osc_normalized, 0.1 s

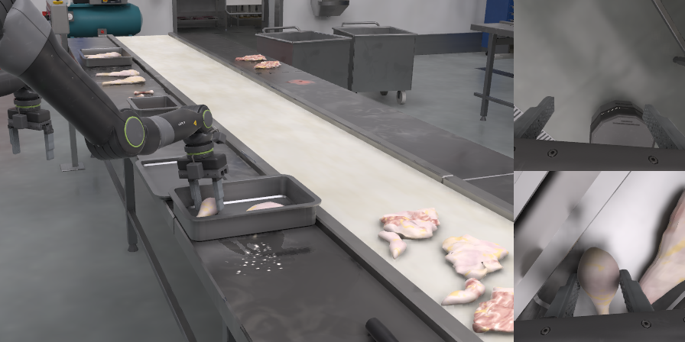R 610 -336 877, 0 -17 -99, -1 -99 17, 50. L 641 235 922, 0 0 -100, 0 -100 0, 110. Camera -651 -1046 1455, 86 40 -32, 42 -91 1

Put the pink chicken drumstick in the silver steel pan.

[0.000, 0.000, 0.000, 0.000, 0.000, 0.000, -0.24, 0.000, 0.000, 0.000, 0.000, 0.000, 0.000, -1.00]
